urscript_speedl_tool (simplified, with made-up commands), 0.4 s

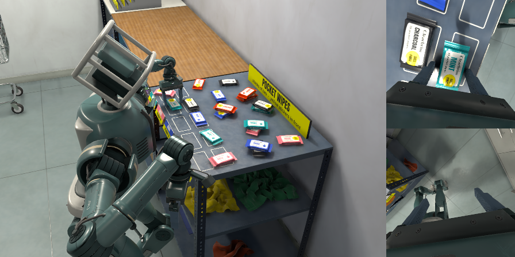R -34 815 753, -1 100 0, -15 0 -99, 110. L -93 1048 1687, 12 96 -24, -91 1 -41, 73. Base. Camera 1065, 0 58 81, 100 -1 0

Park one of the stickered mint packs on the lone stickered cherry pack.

right: speedl(in_tool([0.000, 0.000, 0.000, 0.00, 0.00, 0.00]), a=5)
right: rq_move(0)
left: speedl(in_tool([0.001, 0.000, -0.004, 0.00, 0.00, 0.00]), a=5)
left: rq_move(154)
set_base([0.000, 0.000, 0.000])
